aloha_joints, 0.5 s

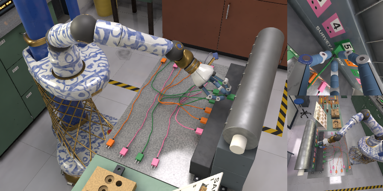R joints 5 53 54 89 66 -31 -34, 701 337 964, 74 34 -58, 62 -67 40, 18, tips 0 -18 146, 15 8 146, -15 7 146. Torso joints 493. Base. Camera 1102 -332 1754, -55 40 -73, 64 77 -6
[0.091, 0.932, 0.943, 1.553, 1.156, -0.546, -0.592, 0.13, 0.000, -0.018, 0.146, 0.015, 0.008, 0.146, -0.015, 0.007, 0.146, 0.493, 0.000, 0.000, 0.000]

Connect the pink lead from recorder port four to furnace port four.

[0.128, 0.887, 0.961, 1.637, 1.119, -0.557, -0.527, 0.25, 0.000, -0.026, 0.147, 0.022, 0.012, 0.146, -0.022, 0.013, 0.146, 0.494, 0.000, 0.000, 0.000]
